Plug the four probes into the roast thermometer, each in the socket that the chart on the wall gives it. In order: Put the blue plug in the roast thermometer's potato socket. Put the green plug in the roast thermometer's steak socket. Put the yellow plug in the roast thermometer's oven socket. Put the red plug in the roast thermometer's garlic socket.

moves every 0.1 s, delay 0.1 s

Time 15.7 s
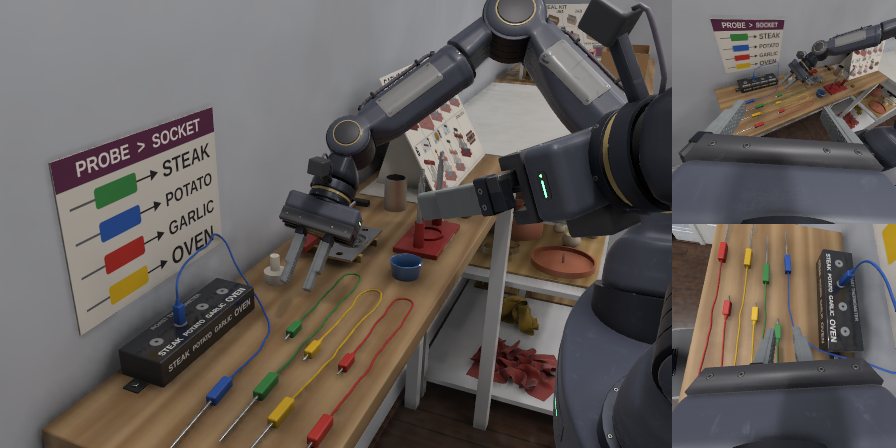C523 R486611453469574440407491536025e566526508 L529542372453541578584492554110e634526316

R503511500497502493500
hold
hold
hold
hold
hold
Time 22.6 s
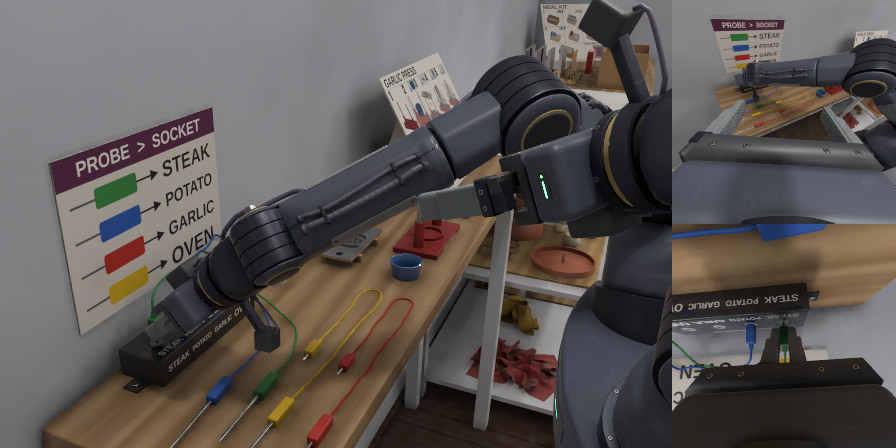C523 R442612427433567532458500409012e550538420 L530542372453541578584492554110e634526316

R501515500
R501513500
R501511500
R501508500
R501504501
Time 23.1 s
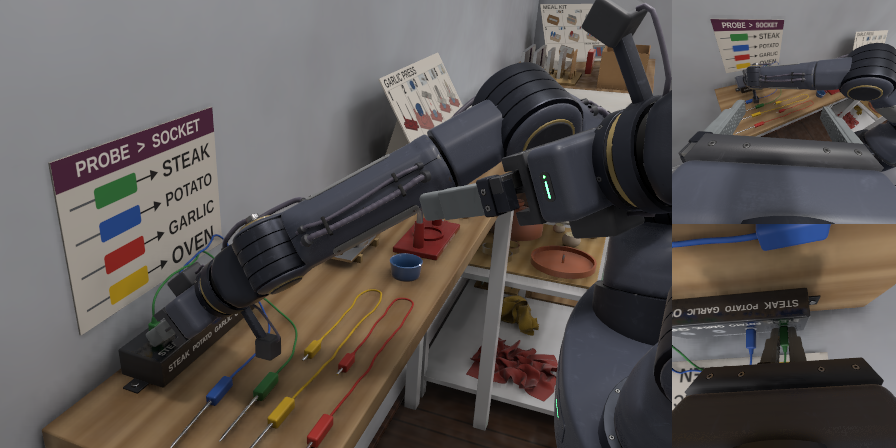C523 R442613427432566532457500410012e550539419 L530542372453541578584492554110e634526316

R501501501
R501499500
R501498500
hold
R501498500500500500500
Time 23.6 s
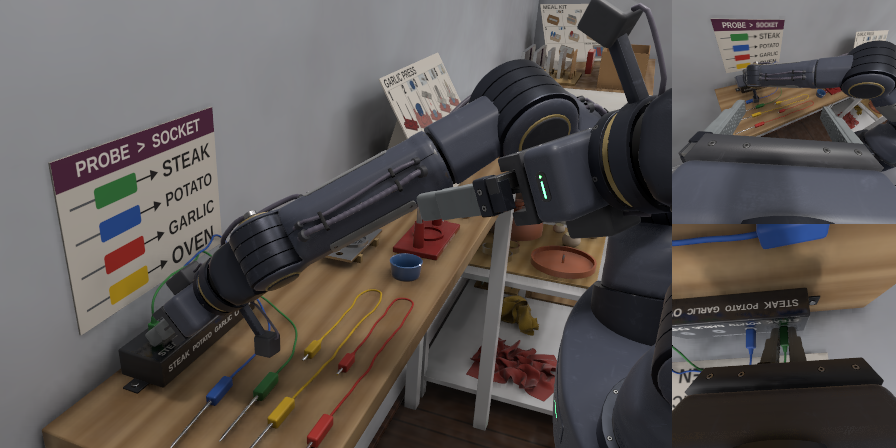C523 R442613427433567532457501410012e550538420 L529542372453541578584492554110e634526316

hold
R501498500500500500513
hold
hold
hold
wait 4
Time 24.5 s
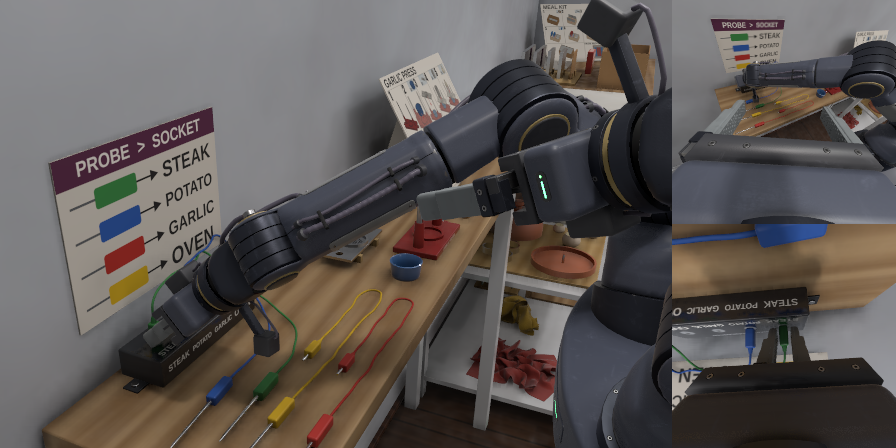C523 R442613426433567532457501409025e550538420 L529542372453541578584492554110e634526316

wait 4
R502500502
hold
hold
hold
R511491498
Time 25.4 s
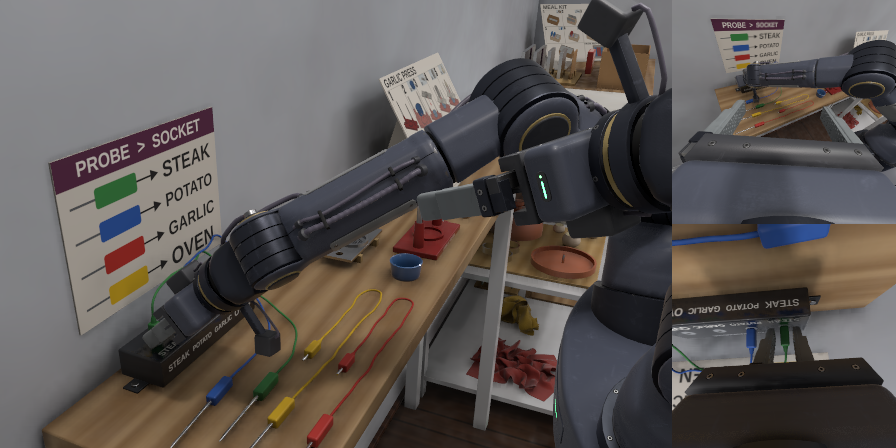C523 R442613427433567532457501409025e550538420 L529542372453541578584492554110e634526316

R521483496498500501500
R529479496489503505500
R531483500479506507500
R529486503473507507500
R526490505471508506500
